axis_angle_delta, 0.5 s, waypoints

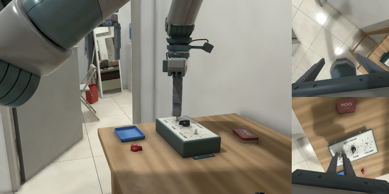R 510 -411 854, 0 0 -100, -97 -26 0, 19. L 651 -33 1003, 0 0 -100, 0 -100 0, 128. Camera -189 -660 1074, 87 44 -23, 45 -89 0

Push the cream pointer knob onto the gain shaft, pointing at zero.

right position: 0.0 0.1 -1.6; rotation: -0.34 -0.71 0.62 0.1; gripper: 0.0
left position: 0.0 0.0 0.0; rotation: -0.68 -0.73 -0.06 0.1
